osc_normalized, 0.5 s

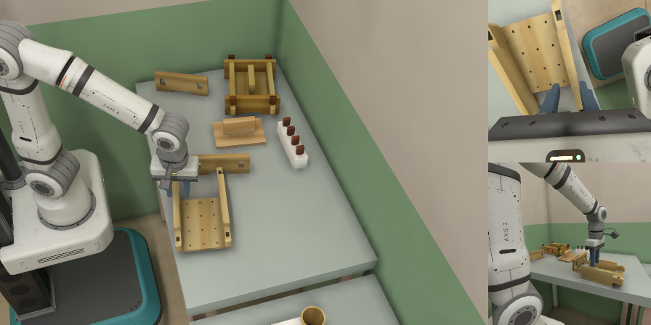R 360 -178 101, 0 0 -100, -94 34 0, 33. Base. Camera 250 -961 1152, 22 60 -77, 95 -31 3

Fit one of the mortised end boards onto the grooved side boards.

[0.194, 0.152, 0.119, 0.006, -0.002, -0.567, 0.20, 0.000, 0.000, 0.000]
